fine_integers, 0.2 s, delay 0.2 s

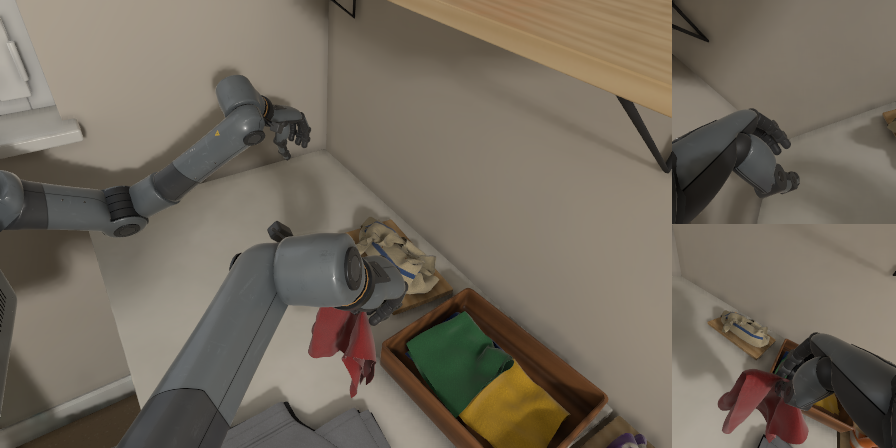R 618 -152 224, -3 22 -98, 97 22 2, 0, tips 17 42 121, 24 57 124, 6 58 125, -13 52 121. L 690 369 184, 18 10 -98, -83 -51 -21, 36, tips 17 -20 124, 26 -73 125, 6 -74 124, -15 -74 121. Camera 405 -538 740, 31 70 -64, 92 -38 3
61758,-15159,22358,-18502,-23241,-2255,0,1718,4176,12147,2439,5685,12409,560,5784,12453,-1301,5190,12088,69015,36909,18405,-25823,14402,-1597,3644,1667,-2023,12357,2587,-7273,12480,560,-7361,12427,-1498,-7374,12101

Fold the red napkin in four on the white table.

59827,-11882,22300,-18763,-23423,-1781,53,1953,5581,11543,2343,4619,12000,560,5281,12201,-1309,5183,12089,69012,36901,18403,-25823,14403,-1603,3661,1683,-2060,12363,2598,-7290,12483,560,-7277,12430,-1531,-7444,12100
